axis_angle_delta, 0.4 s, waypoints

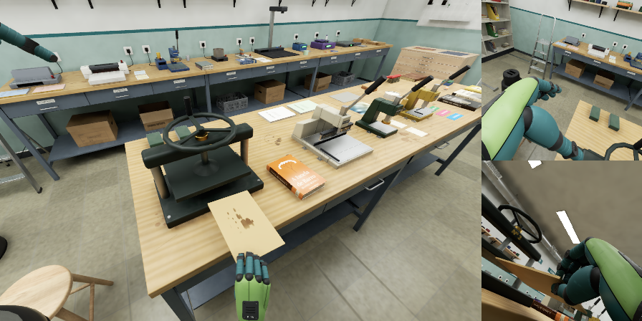R 356 99 77, 93 31 -17, 16 6 99, 0, tips 13 29 125, 20 42 114, 5 41 111, -10 38 106, -21 42 97. L 329 455 531, 73 8 -67, 2 -99 -10, 96, tips 15 12 123, 21 -106 124, 4 -106 125, -13 -107 122, -28 -104 102. Camera 130 29 583, 73 26 -63, 33 -94 0

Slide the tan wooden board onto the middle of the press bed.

right position: -1.7 1.7 -0.2; rotation: 0.15 -0.42 0.89 1.1; thumb: 0.3 3.2 -1.2; index: -0.1 -0.9 -0.7; middle: 0.1 -0.7 -0.6; ring: 0.0 -0.4 -0.4; little: 0.0 0.0 0.0
left position: 0.0 0.0 0.0
